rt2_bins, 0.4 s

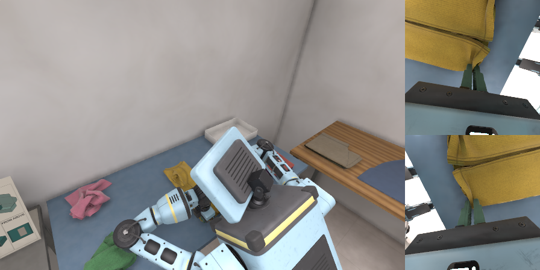R 357 -31 16, 6 8 -99, 100 0 6, 8. L 357 104 15, 5 -10 -99, -100 0 -5, 5. Base. Camera -91 476 911, 65 -50 -57, -60 -80 2

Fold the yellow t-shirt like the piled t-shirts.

0 128 128 128 128 128 128 240 128 128 128 129 128 128 255 128 128 128
